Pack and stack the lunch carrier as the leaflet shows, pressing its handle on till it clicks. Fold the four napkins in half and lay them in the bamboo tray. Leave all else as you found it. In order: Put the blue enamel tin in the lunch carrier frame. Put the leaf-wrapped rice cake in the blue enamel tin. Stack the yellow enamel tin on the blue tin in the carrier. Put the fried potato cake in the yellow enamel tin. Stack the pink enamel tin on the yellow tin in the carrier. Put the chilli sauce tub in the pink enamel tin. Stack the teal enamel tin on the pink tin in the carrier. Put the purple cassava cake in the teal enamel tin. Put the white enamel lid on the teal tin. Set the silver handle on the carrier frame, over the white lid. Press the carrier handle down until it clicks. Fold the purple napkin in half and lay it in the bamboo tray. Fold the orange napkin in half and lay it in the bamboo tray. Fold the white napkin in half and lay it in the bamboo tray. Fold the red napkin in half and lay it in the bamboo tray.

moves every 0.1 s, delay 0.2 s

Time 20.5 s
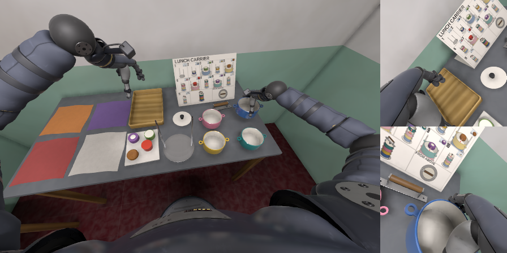C554 R583628378500600501501499600096t515478617i521613620m504611622r488608620l472607601e626577285 L450577352500600500479500402093t515507624i524400626m506399625r490460566l479461560e385556283 E491554

R467467484500496500500 L490513494500518500500t500481502i499510501m500510500r500500497l501500497
R466467484500496500500m501495501 L490513494500518500500t500500499i500501500m500500499r500499500l501500501
R466467483499497500500 L489512494500518500500t500494500i500502500m500504499r500499500l501500500
R466467483499497500500 L489511494500518499500t500512497i501496498m500498499r500500502l500500502
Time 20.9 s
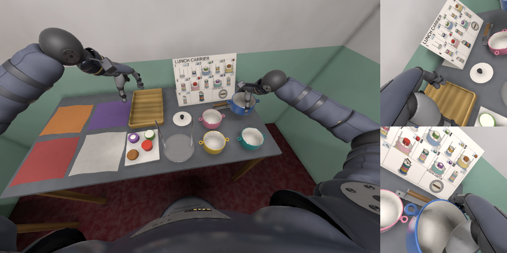C554 R567612370500600501495499600096t515478617i521613620m504611622r488608620l472607601e625574288 L445583349500600500450500414069t515492627i523407627m506407626r490460564l479461558e379560275 E491554

R466467484500496500500r500495502 L491511495500516499500t500503499i500498499m500503500
R466467484500496501500 L492510496500513500500t500487500i500506501m500510500r500500499l500500499
R466467484500497501500 L494507496500511500500t500499500i500502500m500503500r500500501l501500500
R466468484499497500500e480493525 L496504497500507500500t500492500i500506500m500504500r500500498l500500498
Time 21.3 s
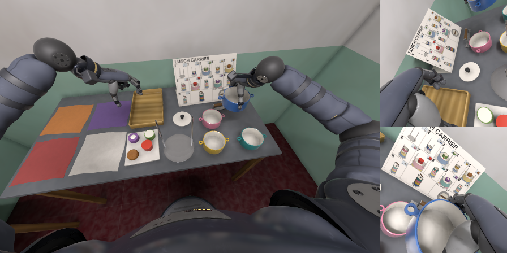C554 R554599364500600501490499600096t516478617i521613620m504611622r488608621l472607601e621574294 L442587348500600500432500426078t515499625i524404626m506407625r490460566l479461560e378563272 E491554

R465470483499497500500e478491526 L498502499500504500500t500509499i500498499m500494501r500500501l500500501
R461476481500497500500 L499501499t500507499m500495500
R458484480
R456492479
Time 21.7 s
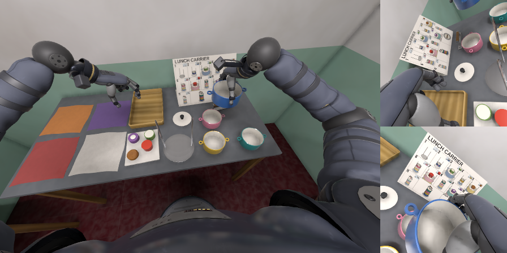C554 R539586357499600500486500599096t516478617i521613620m504611622r487608621l472607601e613571304 L440589347500600500425500433071t515495625i524409626m506409626r490460565l479461559e377564270 E491554

R456497478e468487524 L500500500
R455499478e472475522 Le499496500
R456499478e471469521
R455499478e468468520
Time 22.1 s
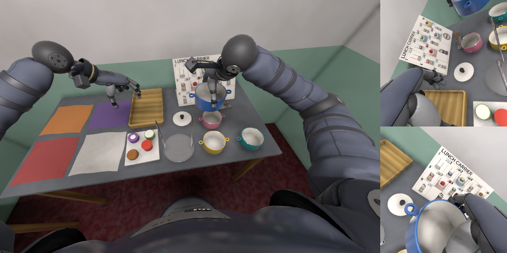C554 R520583347500600500485500599096t516478617i521613620m504611622r487608621l472607601e599569315 L440589347500600500425500433078t515500625i524407626m506407625r490460566l479461560e377564270 E491554

R455499478499499500500e463464517
R456499478e462462514 Le499495498
R458501479e461463510
R466509483e467483507
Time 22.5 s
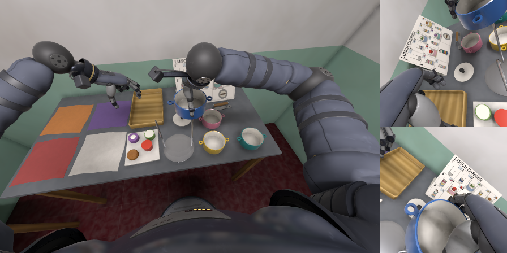C554 R498584337500600500485500599096t516478617i521613620m504611622r487608621l472607601e580551325 L440590347500600500425500433078t515500625i524407626m506407625r490460566l479461560e377563270 E491554

R475514488e472499504
R487520493
R496522498
R501518500
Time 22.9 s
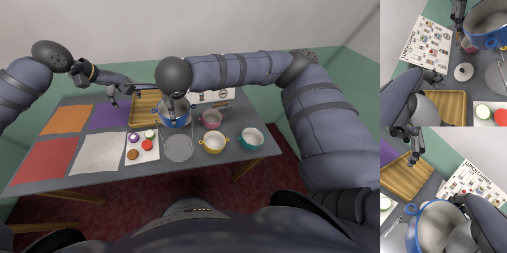C554 R487587331500600500485500599096t516478617i521613620m504611622r488608621l472607601e570545327 L440588347500600500425500433078t515500625i524407626m506407625r490460566l479461560e377562270 E491554

R501511500
R500504500
R500501499
hold
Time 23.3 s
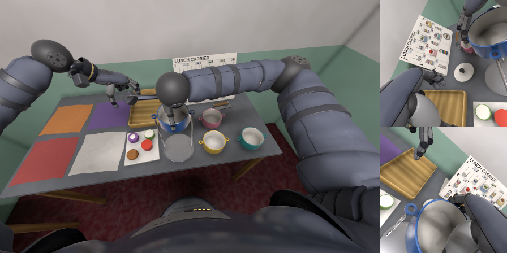C554 R486594331500600500484500599096t516478617i521613620m504611622r487608621l472607601e568550327 L440588347500600500425500433078t515500625i524407626m506407625r490460566l479461560e376562270 E491554

hold
R501503500501500501500
R501507500
R501511500501499501500
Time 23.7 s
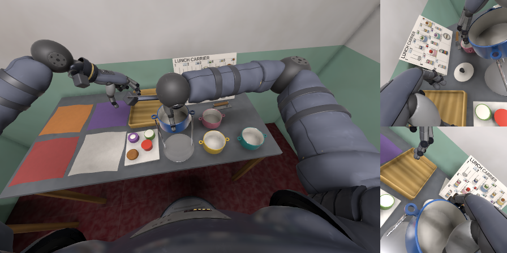C554 R486594331499600500484500599096t516478617i521613620m504611622r487608621l472607601e569550327 L440588347500600500425500433078t515500625i524407626m506407625r490460566l479461560e377562270 E491554

R501513500
R500513500
R500513500t497506502i498487504m501495501r502496501
R500513500
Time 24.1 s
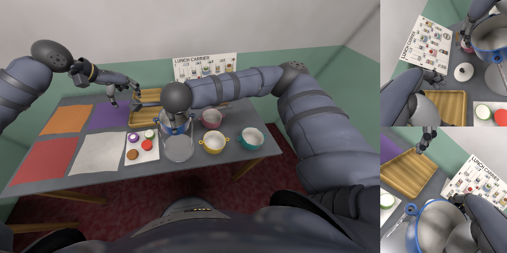C554 R487599331498600501484499599096t516478617i521613620m504611622r487608621l472607601e570553327 L440588347500600500425500433078t515500625i524407626m506407625r490460566l479461560e377562270 E491554

R500513500
R500510500e502503500
R500508500e501500500
hold
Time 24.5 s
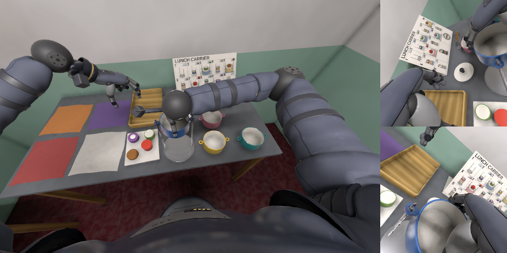C554 R486606331498600501484499599096t516478617i521612620m504611622r488608621l472607601e570557327 L440588347500600500425500433078t515500625i524407626m506407625r490460566l479461560e377562270 E491554

R500501499
hold
hold
R501503500
R501508500
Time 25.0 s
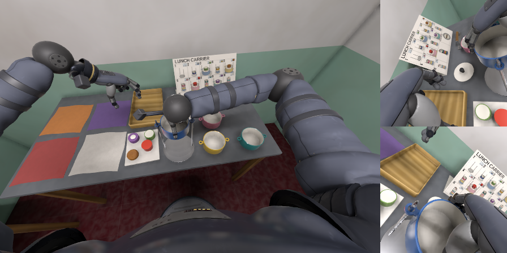C554 R486607331498600501484499599096t516478617i521612620m504611622r488608621l472607601e570558327 L440589347500600500425500433078t515500625i524407626m506407625r490460566l479461560e377563270 E491554

R500515500
R500521500
R500525500
R500527500
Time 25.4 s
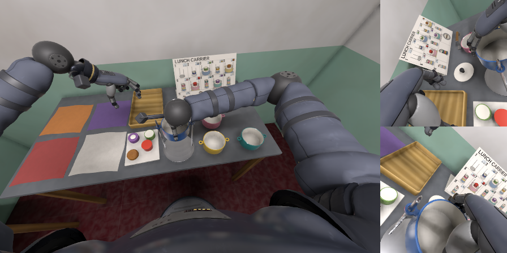C554 R486612331498600501484499599096t516478617i521612620m504611622r488608621l472607601e570560327 L440589347500600500425500433078t515500625i524407626m506407625r490460566l479461560e377563270 E491554

R500528500
R500528499e500512498
R500528499
R500527500
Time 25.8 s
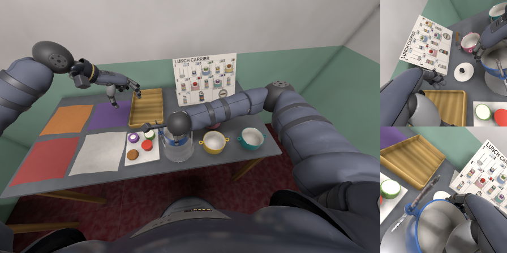C554 R486624331498600501484499599096t516478617i521612620m504611622r488608621l472607601e570567326 L440589347500600500425500433078t515500625i524407626m506407625r490460566l479461560e377563270 E491554

R500528500
R500528500
R500527499e499514496
R501527499e498512496
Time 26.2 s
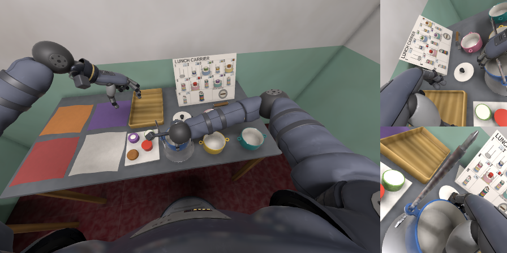C554 R486638331498600501484499599096t516478617i521612620m504611622r488608621l472607601e569575324 L440589347500600500425500433078t515500625i524407626m506407625r490460566l479461560e377563270 E491554

R501524500i498487504r500496501e499511496
R500520500e499510497
R500514500e499507498
R500510500e499505498
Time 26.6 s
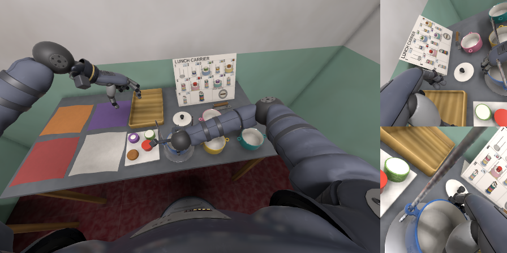C554 R487648331498600501484499599096t516478617i521612620m504611622r488608621l472607601e569579322 L440589347500600500425500433078t515500625i524407626m506407625r490460566l479461560e377563270 E491554

R500507500e500504498
R500506499e500503499
hold
hold
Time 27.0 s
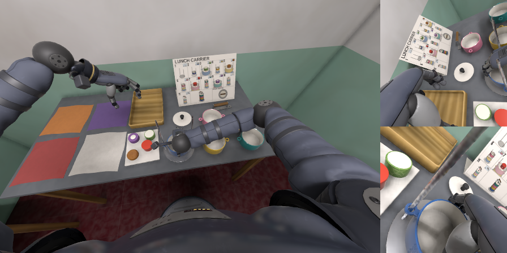C554 R486653331498600501484499599096t516478617i521612620m504611622r488608621l472607601e568582321 L440589347500600500425500433078t515500625i524407626m506407625r490460566l479461560e377563270 E491554

hold
R500502500t502503502i499494503m500497501r500498501
Rt501500500i500500501m500500501r500500501
Rt499499499i500501499m500502499r500502499l500502499
Rt501498499i500501499m500503498r500502498l500503498
Rt499496498i500501498m500504497r500503497l500504497
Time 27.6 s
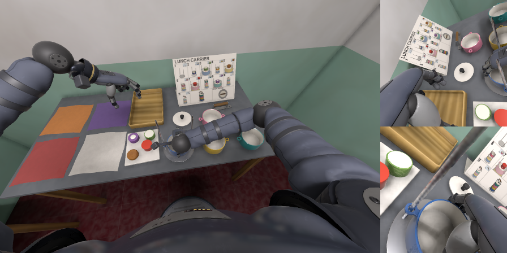C554 R486653331498600501484499599096t517477617i521616619m504612623r487609621l472607601e568582322 L440589347500600500425500433078t515500625i524407626m506407625r490460566l479461560e376563270 E491554

Rt500493496i500506495m500510493r500510493l500510492
Rt499493495i500508494r500513491
Rt496495495i500505496r500510494
Ri500502499r500505497l499505495
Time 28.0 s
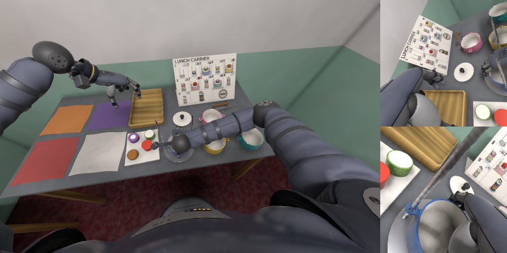C554 R486653331498600501484499599096t517469613i521621614m504622616r487619614l472615594e568582321 L440589347500600500425500433078t515500625i524407626m506407625r490460566l479461560e377563270 E491554

Rt497500498l499503497
hold
Rt499502501
hold
Rt499504502
Rt499504502
R501499501t499504503 L500501500
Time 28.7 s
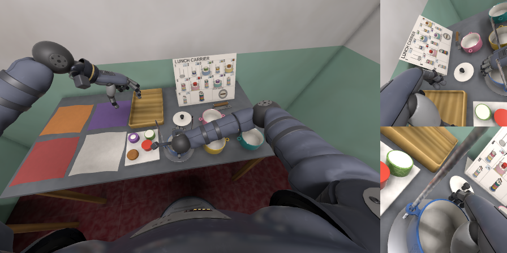C554 R486653331498600501484499599096t514466609i521623613m504623614r487624611l471619590e568582321 L440589347500600500425500433078t515500625i524407626m506407625r490460566l479461560e377563270 E491554

R501495501t500505504 L500503501
R501488501 L501507501
R500480500t500503502 L502512500
R500471500t501501501e503483506 L502516500t500498500i500501500m500502500
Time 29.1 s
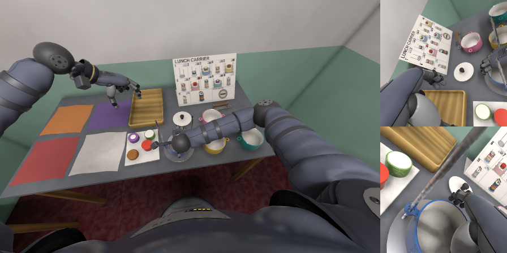C554 R486652331498600501484499599096t514470611i521623613m504623614r487624611l471619590e568582322 L440590347500600500425500433078t515500625i524407626m506407625r490460566l479461560e377563270 E491554

R500463500t501499500e503479507 L502520500t500492500i500503500m500504500r500500498l500500498
R500458500e502479506 L503525500t500498500i500501500m500502500r499500500l501500500
R500457499e503478506 L504531500t500502500i500499500m500499500r500500501l500500501
R500456500e502476506 L504534500t500504500i500499500r500500501l500500501
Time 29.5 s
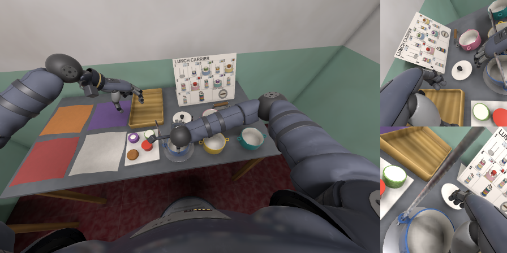C554 R486638331498600501484499599096t515471613i521623613m504623614r487624611l471619590e569575324 L441598347500600500426500433071t515495625i524409626m506409625r490460565l479461559e377566269 E491554

R500455500e501476505 L504536501
R500455500e500476504 L504537501
R500456500e499476503 L504537500
R501456500e502475503 L504536500t500498500m500502500
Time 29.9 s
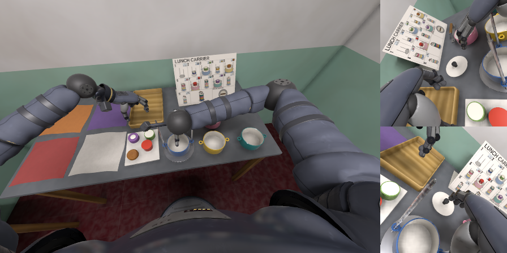C554 R486618331498600501484499599096t515470612i521623613m504623614r487624611l471619590e570565326 L443613347500600500425500433076t515499625i524408626m506408625r490460566l478461560e377571268 E491554

R502455500e502475502 L504534500t500491500i500504500m500505500r500500498l500500498
R511460500e512478500 L503529500t500497500i500501500m500502500r500500499l501500500
R526468501500500500500e526481495 L502524501t500502500m500499500r500500501
R539480501 L502521500r500500501l500500501
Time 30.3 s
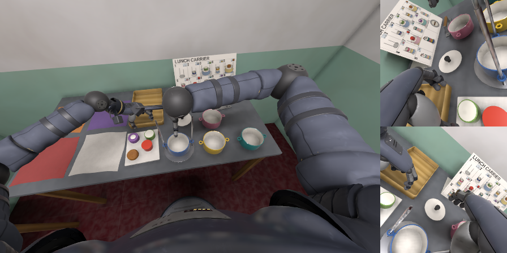C554 R487599331498600501484499599096t515470612i521623613m504623614r487624611l471619590e570555327 L444628347500600500425500433068t515494625i524410626m506411625r490460565l478461559e379577268 E491554

R547491502 L502518500i500499500
R550498502 L501517500
R551500502 L501516500
R550503502e554501469 L500517500
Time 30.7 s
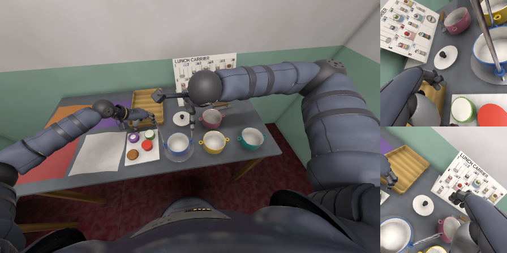C554 R505592332498600501484498599096t515470612i521623613m504623614r487624611l471619590e586550323 L445637347500600500425500433073t515497625i524409626m506409625r490460566l478461560e381581268 E491554

R549506504 L500516500
R548510505500501499500 L500516499
R548515506499502499500 L500517499
R545517507499502499500 L500517500
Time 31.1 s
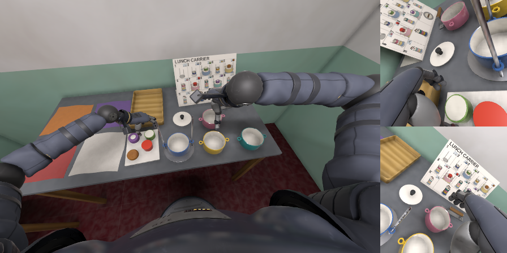C554 R526594334498600501484498599096t515470612i521623613m504624614r487624611l471619590e610551310 L445644348500600500425500433074t515498625i524409626m506409625r490460566l478461560e382584267 E491554

R542516507500502499500 L500517500
R537514506 L500516500
R530512504500501499500 L500515500
R522509503 L500512500
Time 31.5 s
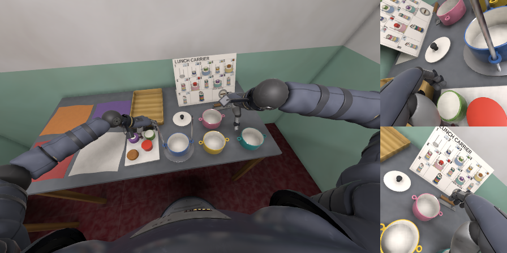C554 R546601336499600500486499599096t515470612i521623613m504623614r487624611l471619590e626554292 L445652347500600500425500433074t515498625i524409626m506409625r490460566l478461560e384587267 E491554

R514505503 L500508500
R507503502500501500500 L499504500
R502501500
L500500500
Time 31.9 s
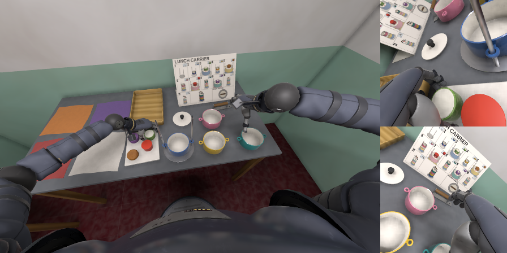C554 R554604338500600500487500599096t515470612i521623613m504623614r487624611l471619590e632554282 L445656347500600500425500433074t515498625i524409626m506409625r490460566l478461560e385589267 E491554

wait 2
Lt500494500i500507500m500509501
Lt500490500i500511500m500512501
Lt500490500i500511500m500512500
Lt500491500i500511500
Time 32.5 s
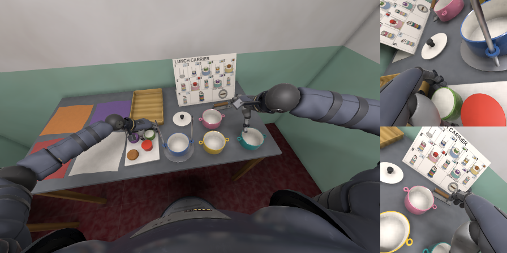C554 R554604338500600500488500599096t515470612i521623613m504623614r487624611l471619590e633554281 L445657347500600500425500433066t515495625i524413626m506414626r490460566l478461560e385590267 E491554

Lt500502500i500505500m500501500
Lt500501499i500500499m500502499
Lt501495499i500501499m500503499r500500499l501500499
Lt501489499i499503499m500505498r500500497l501500497
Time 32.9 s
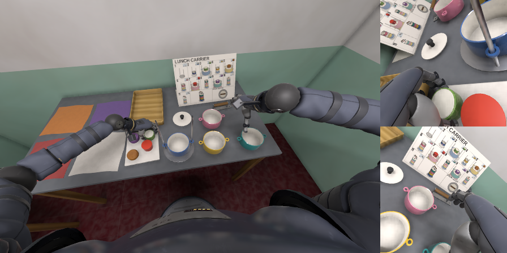C554 R554604338500600500488500599096t515470612i521623613m504623614r487624611l471619590e633554281 L445657347500600500425500433054t515490625i524422626m506421626r490460566l478461560e385590267 E491554

Lt501489500i499505500m500505499
Lt500488499i499507500m500507499r500500497l501500497
Li500508499m500508499r500500497l501500497
hold
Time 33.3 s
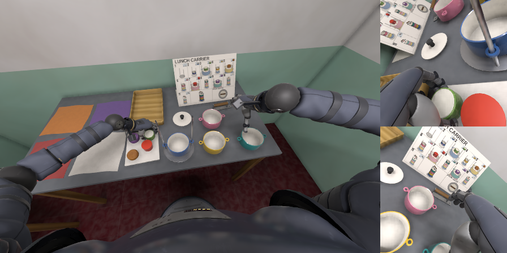C554 R554604338500600500488500599096t515470612i521623613m504623614r487624611l471619590e633554281 L445657347500600500425500433050t515488624i523422625m506422625r490460563l479461557e385590267 E491554

Lt500489499i500506499r500500497l500500498
L500498500r500500497l500500498
L500494500
L500488500t500489499m500505499r500499498l500499498
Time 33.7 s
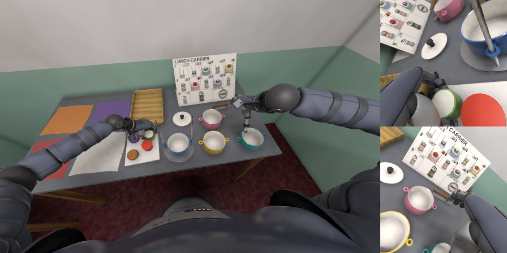C554 R554604338500600500488500599096t515470612i521623613m504623614r487624611l471619590e633554281 L445657347500600500425500433047t515487624i524425625m506424625r490460560l479461554e385590267 E491554

L500480500
L500471500
L500464500t501488499i499506500m500507499r499499499l500499499
L500458500
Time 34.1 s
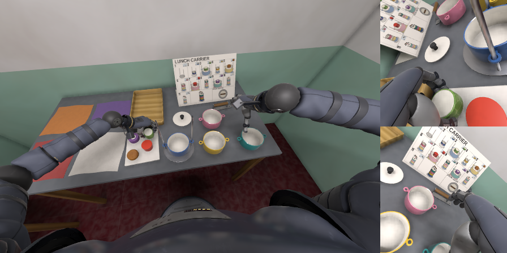C554 R554604338500600500488500599096t515470612i521623613m504623614r487624611l471619590e633554281 L445650347500600500425500433046t515486624i524425625m506425625r491459557l479460552e384588267 E491554

L500453500
L501451499499499500500i500506499r500498499l500499499e492478504
L502450499499496500500
L503453499500491500500
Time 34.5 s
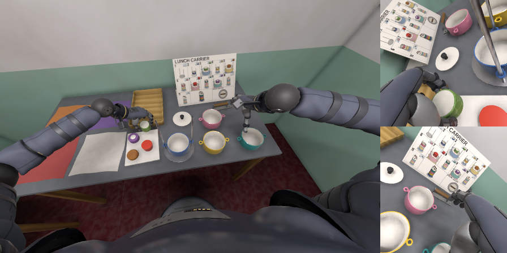C554 R554604338500600500488500599096t515470612i521623613m504623614r487624611l471619590e633554281 L445631347500600500426500433044t515485624i523426626m506426625r490459557l478459551e381581267 E491554

L505458498500486500500
L506461497500483500500
L507463498500482500500
L507464498500482500500
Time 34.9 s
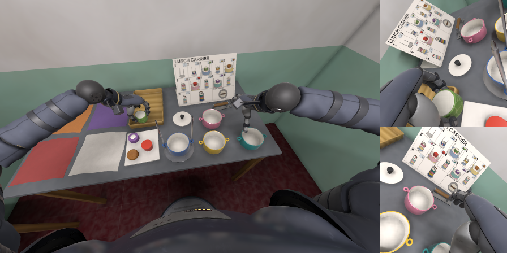C554 R554604338500600500488500599096t515470612i521623613m504623614r487624611l471619590e633554281 L447612347500600500437500422043t515485624i524427625m506426625r490457556l478458550e378573269 E491554

L507464497499482500500
L509465497499482500500
L512467496500483500500
L520474492500483500500
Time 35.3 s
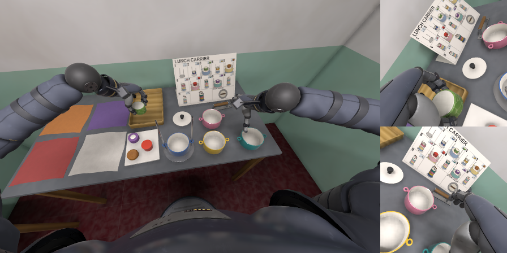C554 R554604338500600500488500599096t515470612i521623613m504623614r487624611l471619590e633554281 L450596345500600500461500408043t515484624i524427625m506427625r490457556l478458550e379568272 E491554

L533485488500483500500e521491528
L542493485500484501500e529493534
L546497483499485501500e534495536
L547500483499486500500
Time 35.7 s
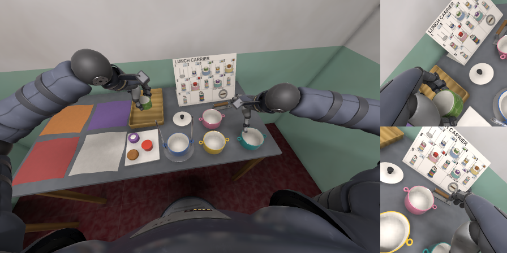C554 R554604338500600500488500599096t515470612i521623613m504623614r487624611l471619590e633554281 L461587342500600500486501401042t515484624i524427625m506427625r490457556l478458550e385564282 E491554

L547500483500486500500e543490534
L542508484500487500500e538480528
L533522487500489500500e531477520
Re500497500 L521536491499493500500e519490511
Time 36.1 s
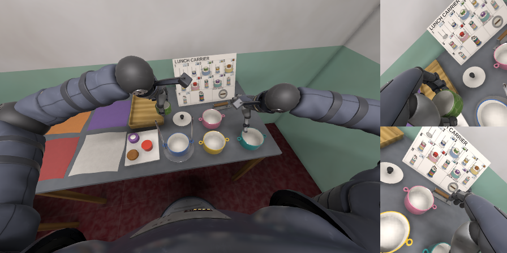C554 R554604338500600500488500599096t515470612i521623613m504624614r487624611l471619590e633554281 L481587334500600500507500400042t515484624i524427625m506427625r490457556l478458550e402561297 E491554

L509544496e509509503
L501548499500499499500e502522498
L498549500
L499548500
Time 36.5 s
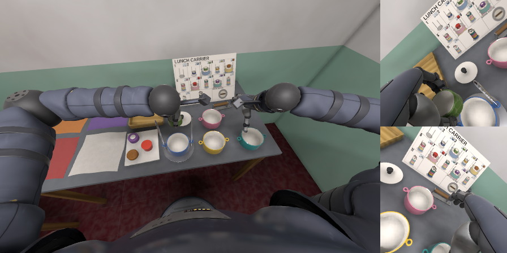C554 R554604338500600500488500599096t515470612i521623613m504623614r487624611l471619590e632553281 L488603331500600500516500401042t515484624i524427625m506427625r490457556l478458550e411557303 E491554

R501500500 L500549499
L500549499
L500548500
L500545500
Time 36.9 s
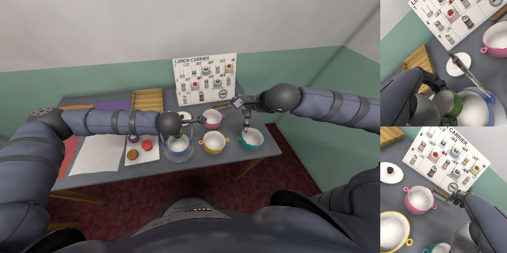C554 R554604338500600500488500599096t515470612i521623613m504623614r487624611l471619590e633553281 L488625331500600500516500401042t515484624i524427625m506427625r490457556l478458550e411569300 E491554

L500541499
L500534499
L500525500
L500518500
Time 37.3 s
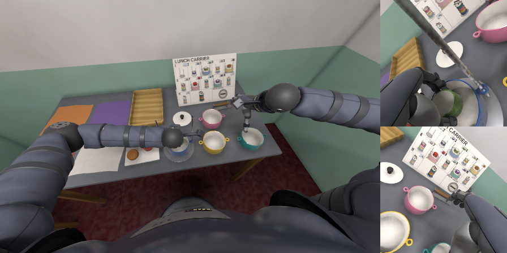C554 R554604338500600500488500599096t515470612i521623613m504623614r487624611l471619590e633553281 L488644331500600500516500401042t515484624i524427625m506427625r490457556l478458550e412581297 E491554

L500513500e503504499
L500511500t499490498
L500511500
L500510499
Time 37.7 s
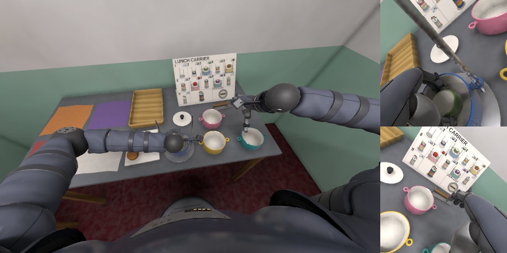C554 R554604338500600500488500599096t515470612i521623613m504624614r487624611l471619590e633553281 L488652331500600500516500401042t515484624i524427625m506427625r490457556l478458550e414585296 E491554

L500507500
L500505500
hold
Lt501490499
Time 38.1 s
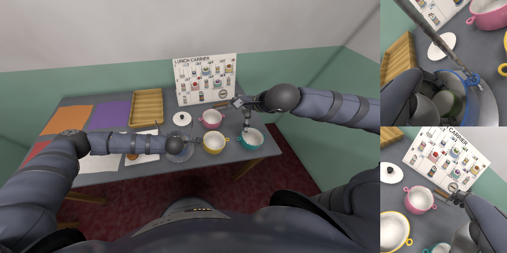C554 R554604338500600500488500599096t515470612i521623613m504623614r487624611l471619590e633553281 L488656331500600500516500401042t514484624i524427625m506427625r490457556l478458550e414587295 E491554

L499501500
hold
Lt501495500i500502500m500503500
Lt499500500i499500500m499500500
Lt500501500i500498500m500498500
Lt500502500i500497500m500497500
Lt500503500i500496500m500496500
